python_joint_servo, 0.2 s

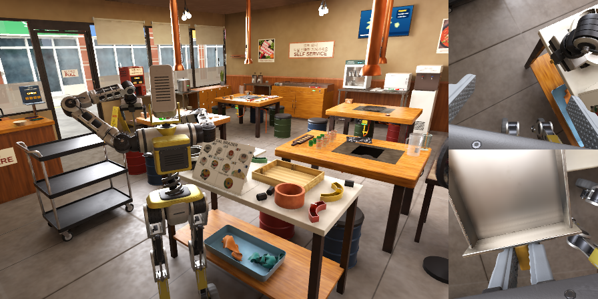R joints 97 13 -104 86 -82 78 -52, 452 -12 152, 0 -1 -100, -83 -55 1, 14. L joints 152 48 -96 124 119 -88 67, 320 139 457, 49 -8 -87, -17 -98 0, 110. Torso joints 472. Base. Camera -1380 190 798, 89 -32 -33, -34 -94 -3
right.servo_j([1.698, 0.228, -1.821, 1.501, -1.429, 1.368, -0.913])
right.gripper.move(0.014)
left.servo_j([2.645, 0.840, -1.672, 2.168, 2.076, -1.543, 1.169])
left.gripper.move(0.110)
torso.move(0.472)
base.move(0.000, 0.000, 0.000)

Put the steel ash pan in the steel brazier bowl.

right.servo_j([1.676, 0.116, -1.822, 1.511, -1.457, 1.347, -0.804])
right.gripper.move(0.000)
left.servo_j([2.645, 0.839, -1.672, 2.168, 2.076, -1.543, 1.169])
